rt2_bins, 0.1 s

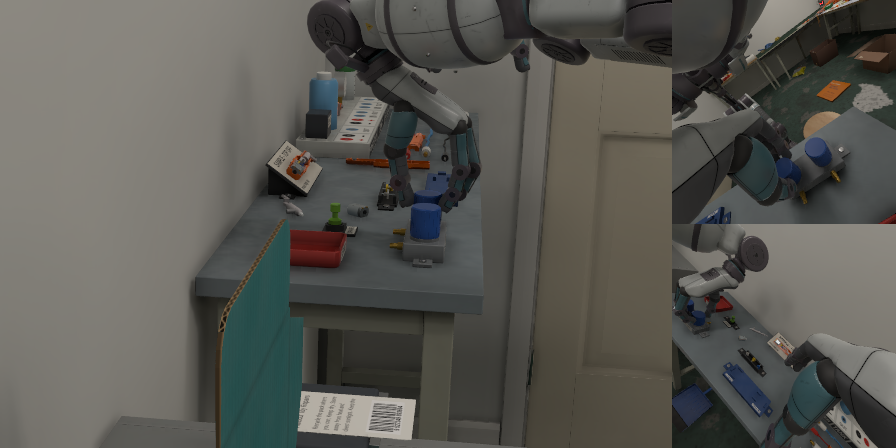R 593 -278 201, 0 0 -100, 100 0 0, 119, tips 21 -14 152, 30 130 154, 6 130 155. L 752 33 66, 0 0 -100, 94 -34 0, 31, tips 21 -31 154, 33 -83 155, 9 -83 155. Base. Camera 1140 1418 418, -18 -95 -27, -98 18 3

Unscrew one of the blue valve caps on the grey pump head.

0 128 128 128 128 128 128 0 128 128 128 128 128 128 128 128 128 128 128 128 128 128 130 221 129 122 127 128 132 127 128 130 127 128 128 128
